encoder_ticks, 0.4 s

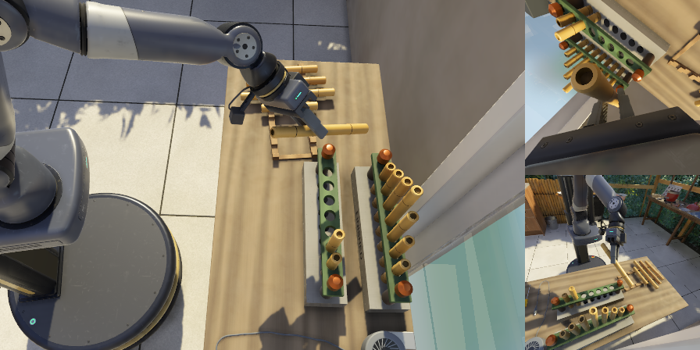R joints -5 35 74 138 -38 -6, 689 -35 253, 62 -36 -70, -36 66 -66, 21. Torso joints 478. Base. Camera 508 -436 903, 9 44 -89, 99 -15 3
1988,2447,2894,3618,1610,1983,21,478,0,0,2048

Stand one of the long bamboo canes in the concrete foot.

2007,2459,2799,3646,1484,1721,0,478,0,0,2048
